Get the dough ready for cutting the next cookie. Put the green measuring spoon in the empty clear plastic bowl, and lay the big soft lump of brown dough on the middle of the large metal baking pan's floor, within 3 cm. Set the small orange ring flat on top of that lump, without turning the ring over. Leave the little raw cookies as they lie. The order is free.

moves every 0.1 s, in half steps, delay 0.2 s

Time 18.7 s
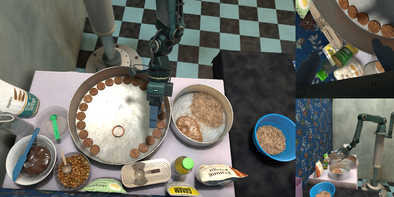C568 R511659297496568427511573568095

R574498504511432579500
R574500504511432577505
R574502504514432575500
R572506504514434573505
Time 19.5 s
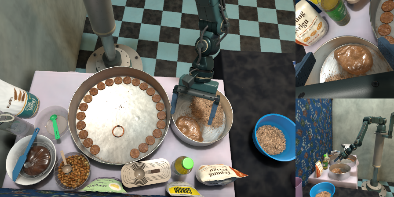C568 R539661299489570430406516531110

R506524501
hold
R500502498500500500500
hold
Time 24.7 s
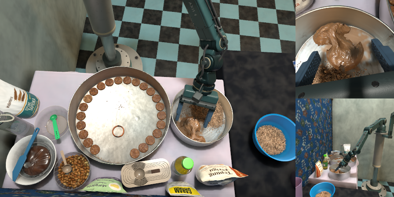C568 R541680302483578440404501527090

hold
hold
R501504504502500500492
R503508507504502499484
R505512509504504499500
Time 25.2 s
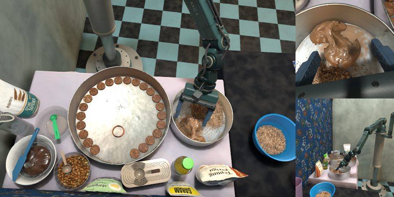C568 R541680303481579441405500531090

R505514509504506499478
R504520511
R505522507502504498500
R503526505
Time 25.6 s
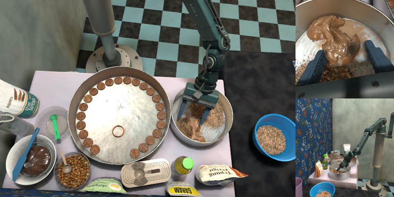C568 R542682304480580444406500534068

R500522500500500500486
R498516498
R499508496498496500486
R499504492498494502500
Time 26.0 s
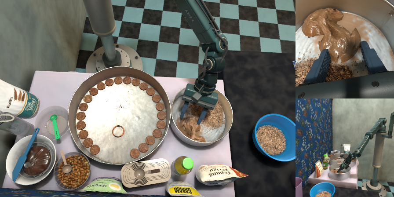C568 R542687305480581445406500534054

R499502492498494502500
hold
hold
hold
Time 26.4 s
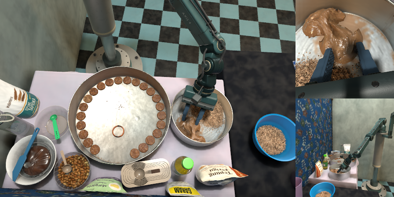C568 R543687304481580443405500531040

R498502500500500500490
R498502500500500500490
R498502500500500500490
hold
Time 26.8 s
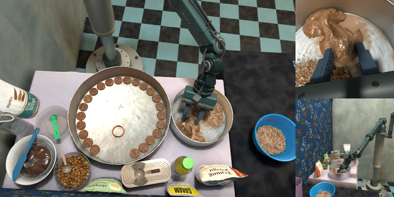C568 R543687304481580443405500531040

R500500500500500500490
hold
hold
hold
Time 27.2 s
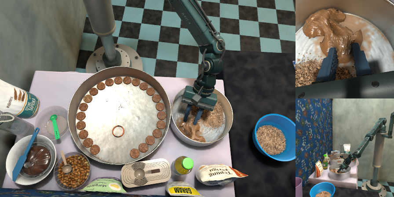C568 R543687304481580443405500531022

R499502496498498500500
R500502490496494499500
R501502484496488501500
R502500478494484501500
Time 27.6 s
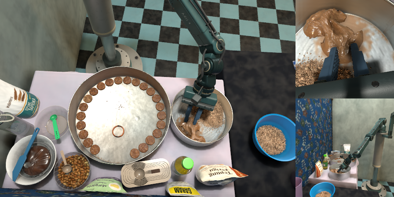C568 R543688303482579442405500530022

R502500474492482501500
R503500472489482502503
R503500472489482502500
R501500472489482502500
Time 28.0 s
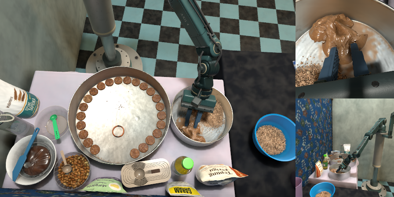C568 R543687299488577437402501520022

R501500472491482503500
R502500476491486503500
R503500484494490501497
R499500492
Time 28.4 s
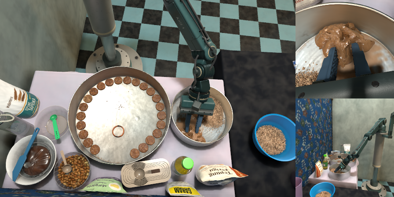C568 R544687294494572431400500509025

R499500496498498500509
hold
hold
hold
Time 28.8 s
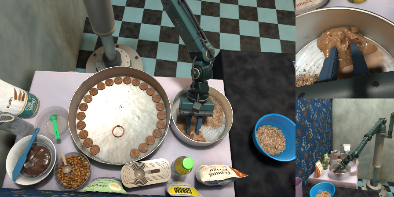C568 R544687293496571429400500506022

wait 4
R498500510500506500508
R498500522500512500516
R497500532500516500500
R497500532500516500540
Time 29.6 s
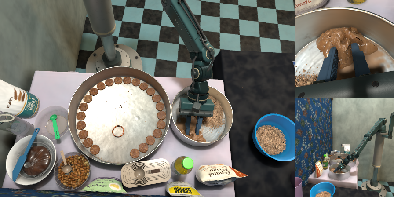C568 R544687293495570429400500507024

R499500520500510500540
R501502508500504500540
R500500502500500500530
hold
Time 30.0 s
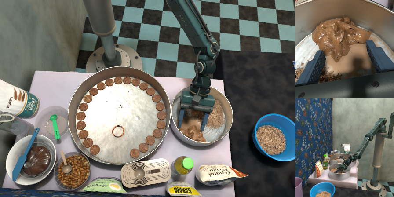C568 R543687298489570430401500516080

hold
R500500498500500500495
R503500492502496500500
R505500485502490500487
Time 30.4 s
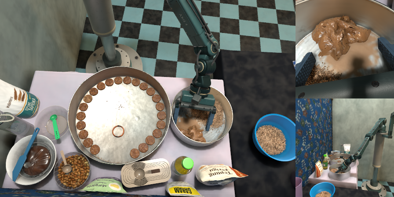C568 R543687299489570430401500516110

R508500477500486500500
R510500475500482500474
R510502475500482500500
R510500475500482500484
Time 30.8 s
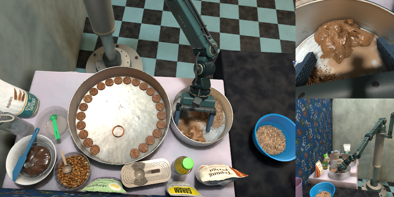C568 R544687296492571430401500511097

R508502479500484500500
R507498481498486500483
R503500482500490500500
R503500484500490500490
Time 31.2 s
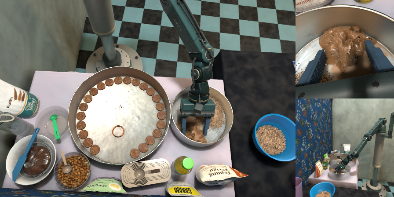C568 R546688292500571429400500499068

R498500486500492500490
R500500488500492498493
hold
R501500496500498500500
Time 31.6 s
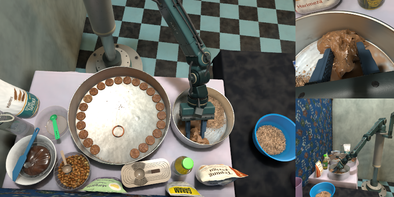C568 R546687289505571429400499493041

R500500500500500500504
R500502500500500500490
R500500500500500500490
R498502500500500500490
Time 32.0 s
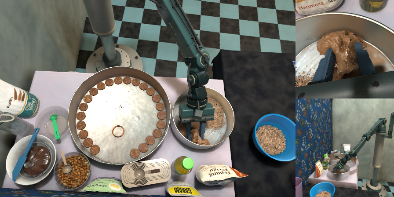C568 R546687288506571430400500491035

R500500500500500500490
R500500500500500500490
R500502500500500500494
hold
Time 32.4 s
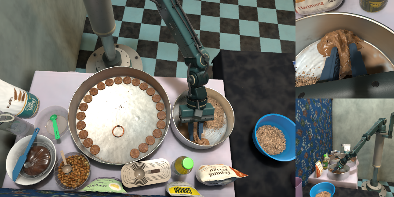C568 R546687288507571430400500491018

hold
R500500500
R500492500
R500482502
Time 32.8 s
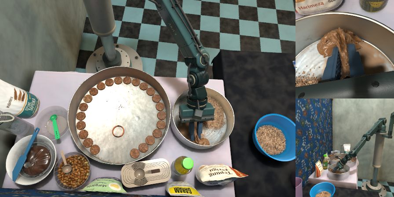C568 R546687288506571429400500491014

R499470504
R499460506
R501450508
R501440508
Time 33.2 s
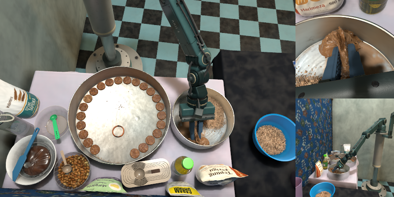C568 R546685288507571430400500491013

R498432510
R498424512
R498424512
R500428510
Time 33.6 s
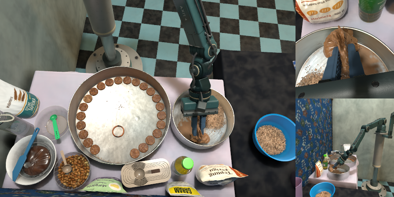C568 R546674290507571429400500491013

R501444508
R501462506
R500482502
hold
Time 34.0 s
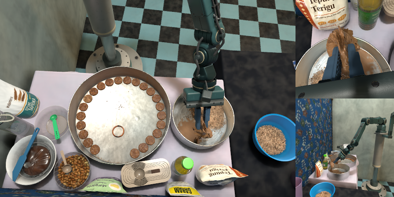C568 R546660292507571429400500491013

hold
hold
hold
hold
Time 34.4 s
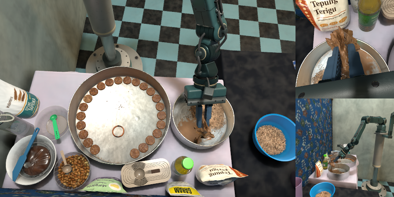C568 R546658292507571430400500491013

hold
hold
hold
hold
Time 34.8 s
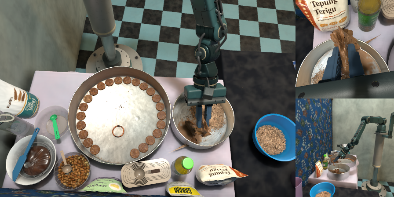C568 R546658292507571430400500491013

hold
R500488502
R500476502
R500452502
R499436504
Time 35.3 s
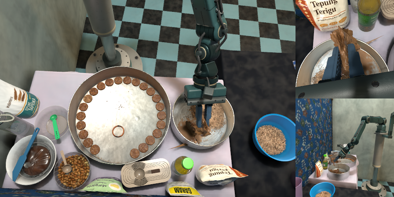C568 R546657292507571430400500491013

R501424504
R501428504
R501442504
R500462502
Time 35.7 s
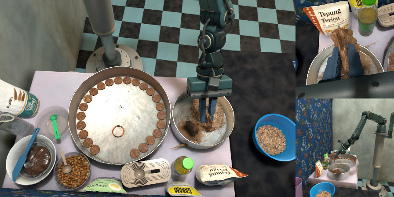C568 R546645293507571430400500491013

R500482502
hold
R500498500
hold
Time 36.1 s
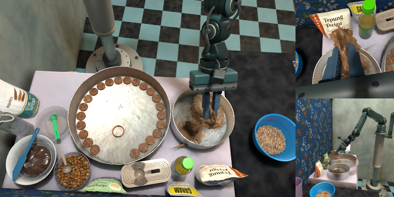C568 R546638293507571430400500491013

hold
R488504502502504500500
R472508508504512499500
R447518513508524499500
R426526518511536498500
R403534522511546498500
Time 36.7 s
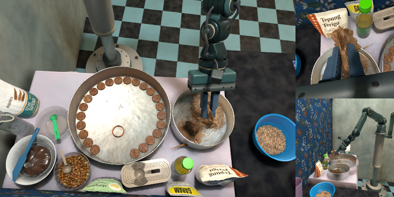C568 R544639294504572430400500494013

R394536527508552499500
R390536530506554501500
R385538531506556503500
R386536530503556505500
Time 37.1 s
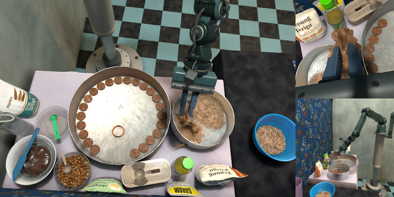C568 R527644298488576436402502521013

R390536528499556506500
R383542531497556508500
R364558538496558512500
R351580544496556513500
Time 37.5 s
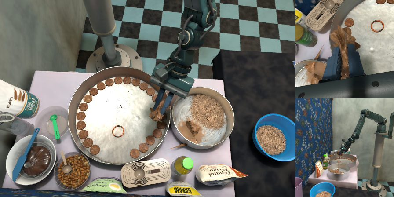C568 R510649302468577444414502552013

R342604549497552516500
R339634552501546518500
R335664555503540517500
R332696561507534517500
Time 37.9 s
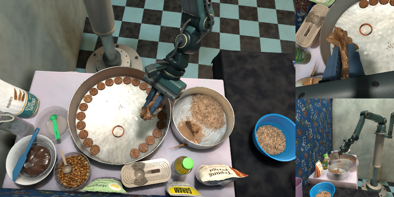C568 R503650302458574447426506567013

R333726567
R502502500504498501500
R503500507
R504498513510492504500
